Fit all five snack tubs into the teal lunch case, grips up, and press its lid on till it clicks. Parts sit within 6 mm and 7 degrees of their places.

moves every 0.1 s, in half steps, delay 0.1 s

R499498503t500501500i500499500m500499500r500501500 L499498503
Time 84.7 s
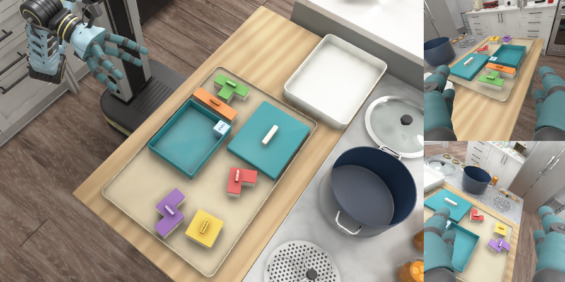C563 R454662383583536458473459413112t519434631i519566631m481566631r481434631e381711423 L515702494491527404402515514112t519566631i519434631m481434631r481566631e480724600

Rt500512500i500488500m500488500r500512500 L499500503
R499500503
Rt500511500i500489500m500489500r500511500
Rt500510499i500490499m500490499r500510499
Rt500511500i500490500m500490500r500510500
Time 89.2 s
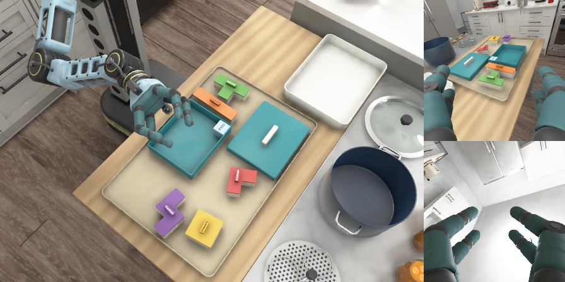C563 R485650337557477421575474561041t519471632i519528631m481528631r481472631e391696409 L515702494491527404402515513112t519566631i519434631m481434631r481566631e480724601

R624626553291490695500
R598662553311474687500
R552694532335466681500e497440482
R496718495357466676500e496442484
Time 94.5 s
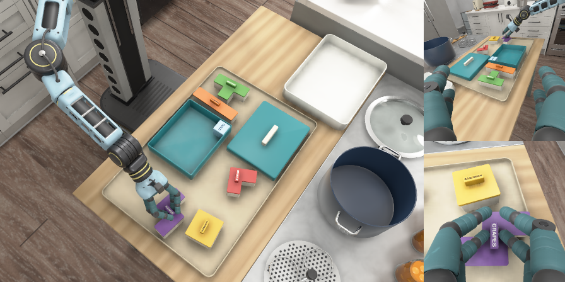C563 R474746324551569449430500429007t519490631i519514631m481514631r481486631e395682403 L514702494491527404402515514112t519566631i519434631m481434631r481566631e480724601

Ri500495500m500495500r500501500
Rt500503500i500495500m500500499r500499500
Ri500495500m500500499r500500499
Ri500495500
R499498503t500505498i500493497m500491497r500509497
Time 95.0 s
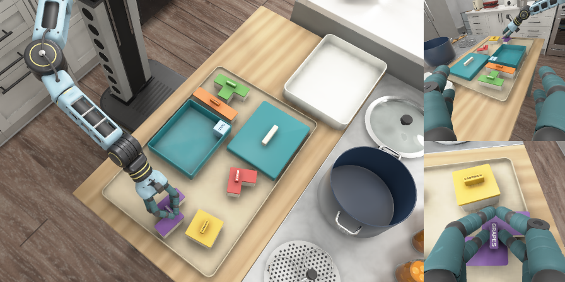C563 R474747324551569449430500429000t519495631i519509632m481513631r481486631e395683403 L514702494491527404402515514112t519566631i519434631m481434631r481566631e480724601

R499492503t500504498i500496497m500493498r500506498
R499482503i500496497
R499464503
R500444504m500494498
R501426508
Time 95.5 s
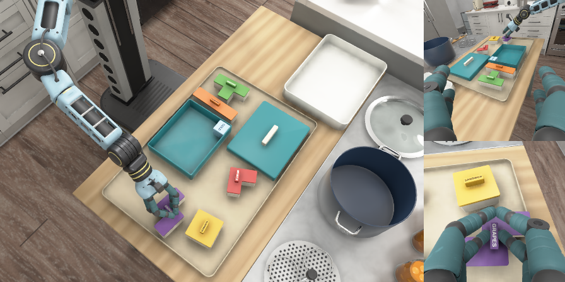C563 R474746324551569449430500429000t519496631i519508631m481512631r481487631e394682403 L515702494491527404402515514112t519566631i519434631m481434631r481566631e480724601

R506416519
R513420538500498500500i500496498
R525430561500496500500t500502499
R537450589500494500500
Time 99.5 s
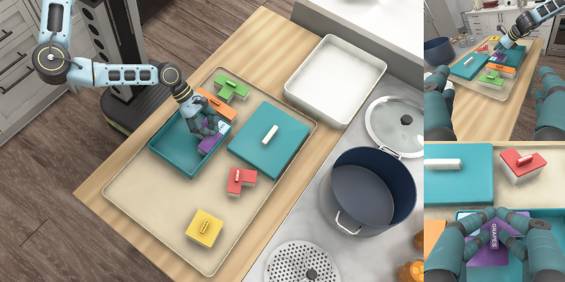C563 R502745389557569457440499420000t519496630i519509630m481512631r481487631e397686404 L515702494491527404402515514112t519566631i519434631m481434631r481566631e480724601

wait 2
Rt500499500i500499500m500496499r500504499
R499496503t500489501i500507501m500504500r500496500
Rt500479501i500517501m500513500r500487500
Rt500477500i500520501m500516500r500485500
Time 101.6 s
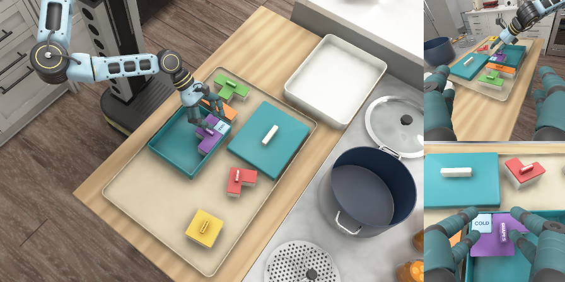C563 R503736396557570457440500420041t519472631i519528631m481529631r481472631e397684404 L514702494491527404402515514112t519566631i519434631m481434631r481566631e480724601

R520508622
R518518607503502503500
R513522583
R508520555501502502500
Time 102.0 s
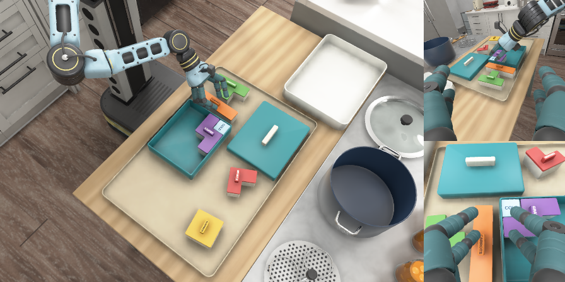C563 R506737413555572457439500421041t519472631i519528631m481529631r481472631e406688405 L515702494491527404402515514112t519566631i519434631m481434631r481566631e480724601

R502514532
R502508514
R500504504
hold
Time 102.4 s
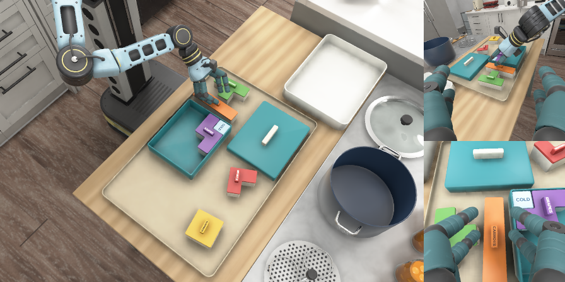C563 R507739419554572457438499421041t519472631i519528631m481529631r481472631e410690407 L515702494491527404402515514112t519566631i519434631m481434631r481566631e480724601

R498500501
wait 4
R497500499
hold
hold
hold
R498504501t500505500i500495500m500495500r500505500
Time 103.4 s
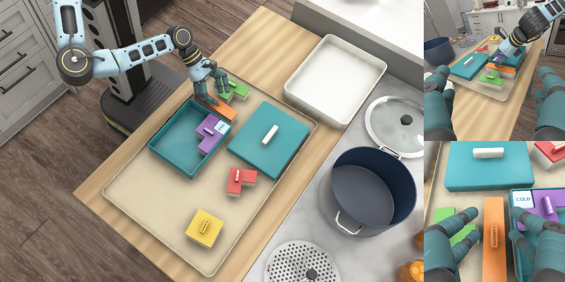C563 R507740418554572457438500421041t519472631i519528631m481529631r481472631e410691407 L515702494491527404402515514112t519566631i519434631m481434631r481566631e480724601

R498510501
R498518501502500499500t500505500i500495500m500495500r500505500
R498524501t500505500i500495500m500494500r500505500
R498528501t500505500i500495500m500495500r500505500
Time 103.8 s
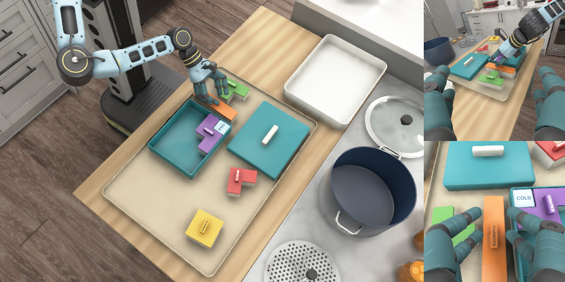C563 R507742418554572457438500421031t519477631i519524631m481524631r481476631e410691407 L515702494491527404402515514112t519566631i519434631m481434631r481566631e480724601

R499528503t500505500i500495500m500495500r500505500
R499522503t500505500i500495500m500494500r500505500
R498516501t500505500i500495500m500495500r500505500
R498510501t500505500i500495500m500495500r500505500
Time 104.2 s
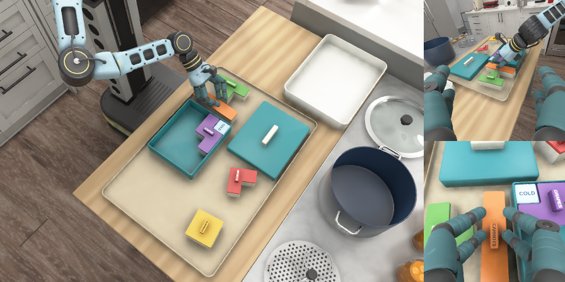C563 R507745418554572458438500421020t519482631i519519631m481519631r481481631e410693407 L515702494491527404402515514112t519566631i519434631m481434631r481566631e480724601

Rt500505500i500495500m500495500r500505500
Rt500505500i500495500m500495500r500505500
Rt500505500i500495500m500494500r500505500
Rt500505500i500495500m500494500r500500499
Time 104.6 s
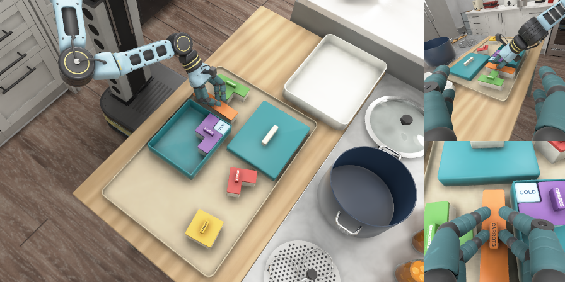C563 R507746418554572458438500421007t519489631i519513631m481513631r481486631e410693408 L515702494491527404402515514112t519566631i519434631m481434631r481566631e480724601

Rt500505500i500495500m500499499r500499499
Rt500505500i500495500m500499499
Rt500502500i500497500m500497499r500501500
Rt500504497i500492496m500489496r500510497
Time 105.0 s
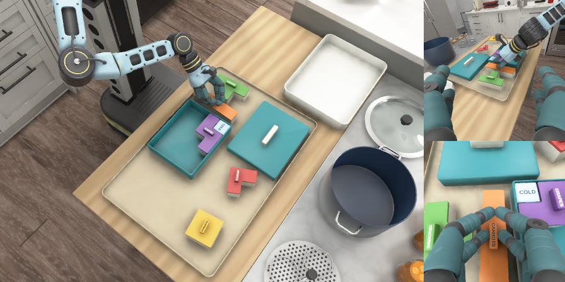C563 R507747418554572457438500421000t519494631i519508632m481512631r481485631e410693408 L515702494491527404402515514112t519566631i519434631m481434631r481566631e480724601

R498494501t500505497i500491495m500487495r500512496
R498484501t500501499i500496498m500493498r500505499
R499466503r500505498
R499446503
R498428501t500502499
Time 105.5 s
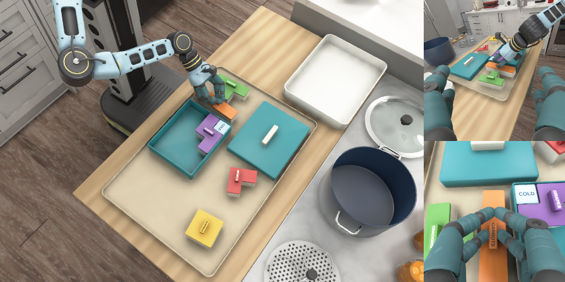C563 R507744418554572458438500421000t519494631i519507631m481510631r481486631e410692407 L515702494491527404402515514112t519566631i519434631m481434631r481566631e480724601

R498418501
R497422497
R493432494
R483450479
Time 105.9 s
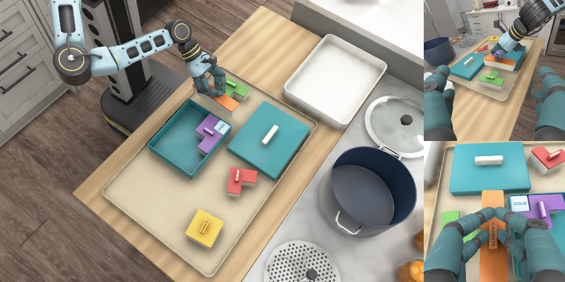C563 R507732418554572458438500421000t519494630i519507631m481510631r481486631e409689406 L515702494491527404402515514112t519566631i519434631m481434631r481566631e480724601

R470466458
R452482431500498500500
R438492407
R424496391
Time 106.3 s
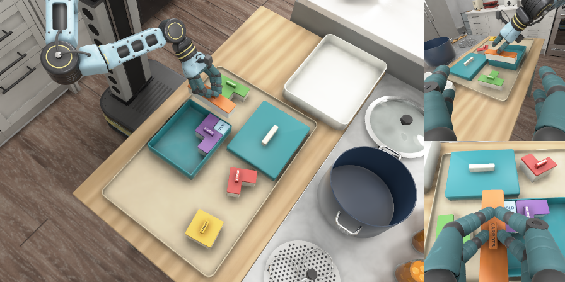C563 R502727411555572458439500421000t519494630i519507631m481510631r481486631e404685404 L515702494491527404402515514112t519566631i519434631m481434631r481566631e480724601

R419498382500498500500
R415498379
R415498379498498501500
R415502379498498501500
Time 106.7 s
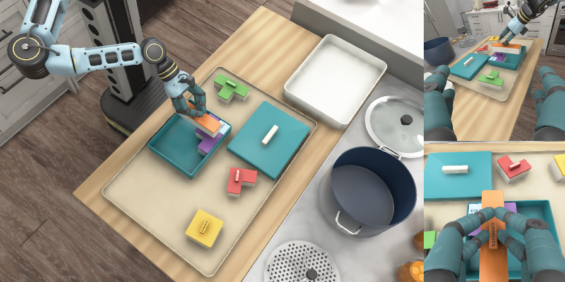C563 R490727393555573459440501420000t519494630i519507631m481510631r481486631e387678403 L514702494491527404402515514112t519566631i519434631m481434631r481566631e480724601

R419506384500498500500
R430512399500498500500
R445516419
R463520446
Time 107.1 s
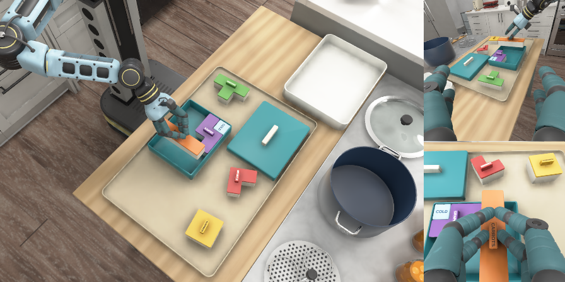C563 R479729376556573460441501419000t519494630i519507631m481510631r481486631e375672406 L514702494491527404402515514112t519566631i519434631m481434631r481566631e480724601

R477518471
R488514488
R494510496
hold
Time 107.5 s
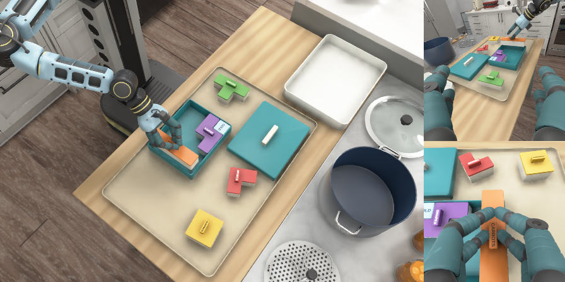C563 R475732370556573460441500419000t519494630i519507631m481510631r481486631e372671407 L515702494491527404402515514112t519566631i519434631m481434631r481566631e480724601

hold
hold
hold
hold
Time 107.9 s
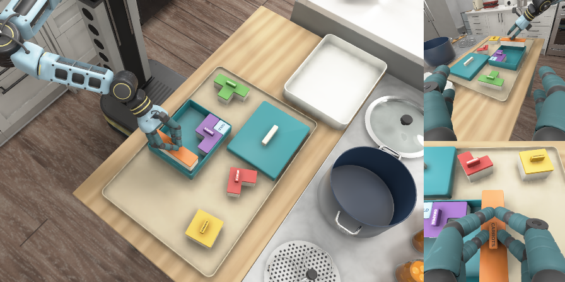C563 R475733370555573460441500419000t519494630i519507631m481510631r481486631e372671407 L515702494491527404402515514112t519566631i519434631m481434631r481566631e480724601

hold
R500496504
hold
R500496504
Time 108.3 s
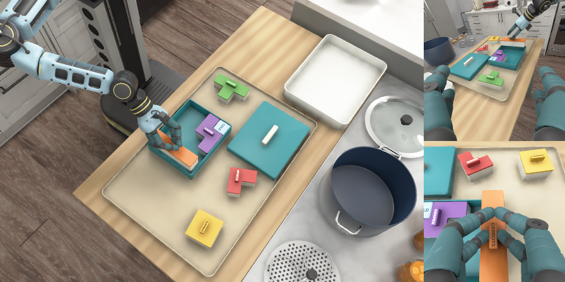C563 R475733370555573460441500419000t519494630i519507631m481510631r481486631e372671407 L514702494491527404402515514112t519566631i519434631m481434631r481566631e480724601

hold
hold
R502500504
R502504504500502500500
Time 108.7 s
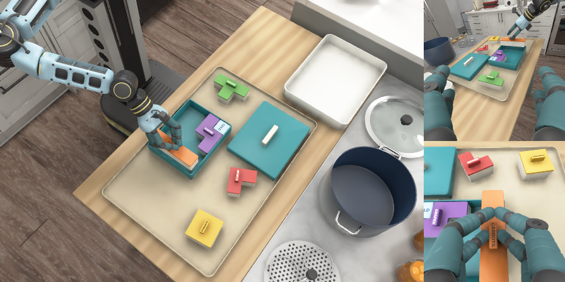C563 R475733370555573459441500419000t519494630i519507631m481510631r481486631e372671407 L515702494491527404402515514112t519566631i519434631m481434631r481566631e480724601

R502508504
R500512504
R499514503
R499518503
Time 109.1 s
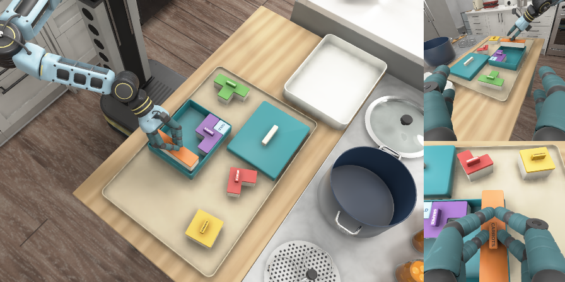C563 R475734370555573459440500420000t519494630i519507631m481510631r481486631e373671407 L515702494491527404402515514112t519566631i519434631m481434631r481566631e480724601

R499522503
R499526503
R496532502
R496534502
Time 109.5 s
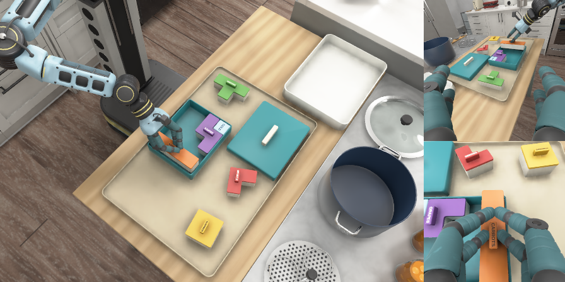C563 R475738370555573459440500420000t519494630i519507631m481510631r481486631e374672407 L515702494491527404402515514112t519566631i519434631m481434631r481566631e480724601

R496534502
R496532502497500499500
R498524501t500501499i500497498
R498516501
